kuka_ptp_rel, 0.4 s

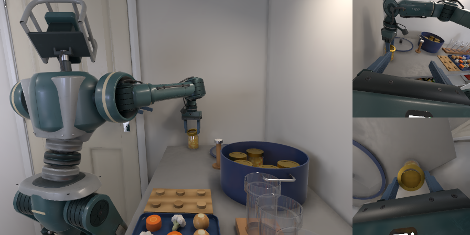R joints 95 42 -106 67 -82 79 -153, 572 -327 106, 1 -1 -100, 7 100 -1, 65. L joints 68 30 -72 98 -57 36 -51, 454 -92 244, -2 -97 -24, -100 2 1, 100. Torso joints 414. Base. Camera -573 -652 392, 93 34 -17, 34 -94 -4

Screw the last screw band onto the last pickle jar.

R: PTP_REL {A1 0.07, A2 -0.03, A3 -0.33, A4 0.10, A5 -0.03, A6 0.00, A7 26.63}
R: GRIP(56.2)
L: PTP_REL {A1 0.01, A2 0.08, A3 -0.01, A4 0.13, A5 -0.02, A6 -0.05, A7 0.03}
